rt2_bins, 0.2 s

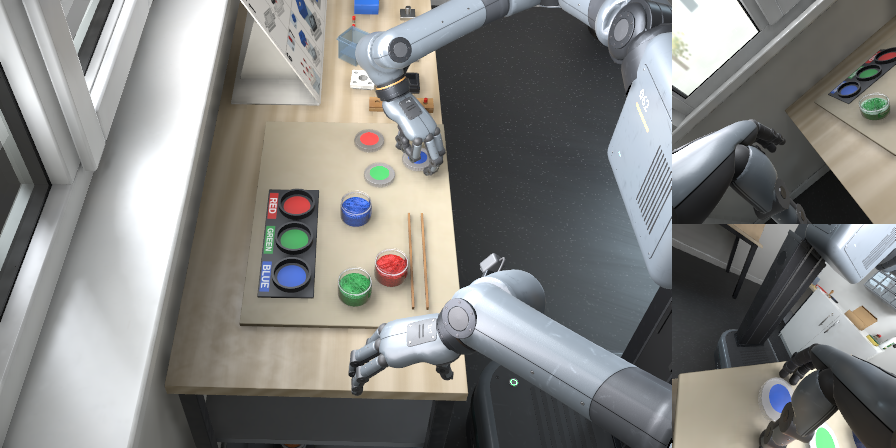R 395 -327 785, 0 1 -100, -63 77 1, 70, tips 17 0 125, 27 87 125, 6 87 124, -13 40 66. L 470 219 911, 1 0 -100, -100 9 -1, 96, tips 17 13 122, 29 -106 123, 6 -107 125, -18 -107 121. Camera 565 736 1818, -1 -65 -76, -100 1 0

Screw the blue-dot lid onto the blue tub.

0 128 128 128 128 128 128 149 128 137 128 128 124 128 128 125 128 128 128 127 128 128 128 128 128 128 0 128 128 128 128 128 128 128 128 128 128 128 128
